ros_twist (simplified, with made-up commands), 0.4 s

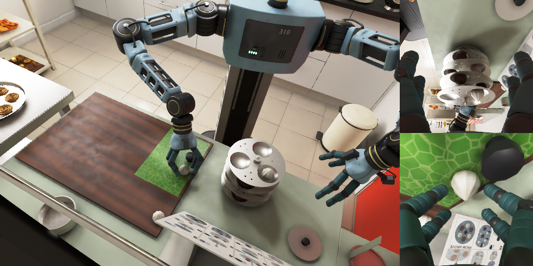R 509 -227 45, 47 17 -87, -35 94 0, 42, tips 19 -29 131, 19 29 131, -19 29 131, -19 -29 131. L 566 171 190, -10 -37 -93, 97 -26 0, 112, tips 19 66 131, 19 -66 131, -19 -66 131, -19 66 131. Base. Camera 973 -187 776, -65 -1 -76, -12 99 9

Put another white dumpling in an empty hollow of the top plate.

right_twist: {linear: {x: 0.003, y: -0.001, z: -0.005}, angular: {x: 0.00, y: 0.00, z: 0.00}}
right_gripper: {position: 0.029}
right_thumb: {thumb_x: 0.000, thumb_y: 0.004, thumb_z: 0.000}
right_index: {index_x: 0.000, index_y: -0.004, index_z: 0.000}
right_middle: {middle_x: 0.000, middle_y: -0.005, middle_z: 0.000}
right_ring: {ring_x: 0.000, ring_y: 0.005, ring_z: 0.000}
left_twist: {linear: {x: 0.000, y: 0.000, z: 0.000}, angular: {x: 0.00, y: 0.00, z: 0.00}}
left_gripper: {position: 0.112}
left_thumb: {thumb_x: 0.000, thumb_y: 0.000, thumb_z: 0.000}
left_index: {index_x: 0.000, index_y: 0.000, index_z: 0.000}
left_middle: {middle_x: 0.000, middle_y: 0.000, middle_z: 0.000}
left_ring: {ring_x: 0.000, ring_y: 0.000, ring_z: 0.000}
cmd_vel: {linear: {x: 0.000, y: 0.000}, angular: {z: 0.000}}
